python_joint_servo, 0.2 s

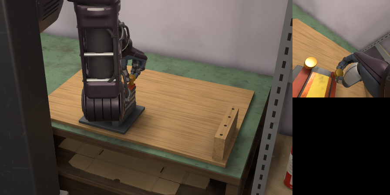R joints -1 1 -15 109 -24 -80 42, 433 -126 133, 0 0 -100, 88 -47 0, 17, tips 10 23 104, 21 52 105, 9 54 106, -9 36 47, -18 35 43. Torso joints 854. Base. Camera -607 -413 700, 84 19 -51, 23 -97 1
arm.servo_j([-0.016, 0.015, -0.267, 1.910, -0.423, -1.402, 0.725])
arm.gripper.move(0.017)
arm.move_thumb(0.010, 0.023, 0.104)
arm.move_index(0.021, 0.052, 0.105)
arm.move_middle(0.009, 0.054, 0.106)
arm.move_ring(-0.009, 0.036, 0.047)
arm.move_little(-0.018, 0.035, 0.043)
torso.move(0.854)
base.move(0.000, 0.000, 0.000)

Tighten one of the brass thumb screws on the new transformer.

arm.servo_j([-0.014, 0.013, -0.269, 1.920, -0.419, -1.418, 0.713])
arm.gripper.move(0.021)
arm.move_thumb(0.012, 0.020, 0.104)
arm.move_index(0.022, 0.055, 0.105)
arm.move_middle(0.011, 0.057, 0.106)
arm.move_ring(-0.009, 0.036, 0.046)
